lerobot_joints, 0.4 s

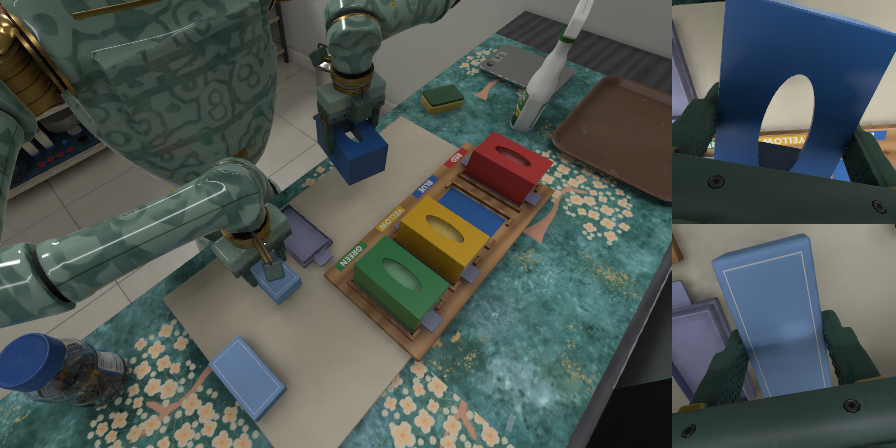R joints 92 36 -94 118 -133 102 49, 421 -122 81, 0 0 -100, 1 -100 0, 56. L joints 93 45 -81 134 129 -119 112, 361 154 159, -1 0 -100, 29 96 0, 82. Torso joints 265. Base. Camera 701 -209 609, -41 38 -83, 71 71 -2
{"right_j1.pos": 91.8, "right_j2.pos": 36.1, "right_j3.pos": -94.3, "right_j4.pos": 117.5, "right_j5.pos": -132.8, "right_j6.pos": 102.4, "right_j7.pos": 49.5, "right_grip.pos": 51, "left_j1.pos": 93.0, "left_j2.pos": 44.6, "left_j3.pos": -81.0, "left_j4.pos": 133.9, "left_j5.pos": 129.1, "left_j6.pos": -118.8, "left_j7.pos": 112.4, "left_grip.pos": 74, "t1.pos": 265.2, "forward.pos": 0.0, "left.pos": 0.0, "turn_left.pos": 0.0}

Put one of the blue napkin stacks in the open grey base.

{"right_j1.pos": 90.2, "right_j2.pos": 26.3, "right_j3.pos": -94.3, "right_j4.pos": 117.4, "right_j5.pos": -135.5, "right_j6.pos": 104.6, "right_j7.pos": 58.1, "right_grip.pos": 45, "left_j1.pos": 93.0, "left_j2.pos": 44.6, "left_j3.pos": -81.0, "left_j4.pos": 134.0, "left_j5.pos": 129.1, "left_j6.pos": -118.8, "left_j7.pos": 112.5, "left_grip.pos": 65, "t1.pos": 265.2, "forward.pos": 0.0, "left.pos": 0.1, "turn_left.pos": 0.0}
